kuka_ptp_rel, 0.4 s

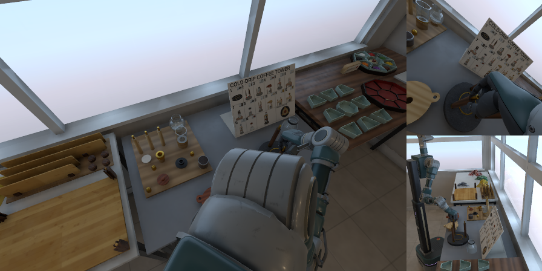R joints -26 4 97 101 53 -80 -45, -15 -587 166, 0 -1 -100, 73 -68 0, 7, tips 14 30 125, 17 59 126, 7 45 70, -10 42 62, -22 40 56. Torso joints 810. Base. Head -61 53. Camera 83 -71 804, 29 -53 -80, -88 -48 0

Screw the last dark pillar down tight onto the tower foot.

PTP_REL {A1 -0.01, A2 0.04, A3 -0.01, A4 -0.07, A5 0.01, A6 0.01, A7 -0.01}
GRIP(13.8)
SET_thumb({thumb_x -10.6, thumb_y -21.2, thumb_z 4.7})
SET_index({index_x 1.0, index_y 19.8, index_z 5.9})
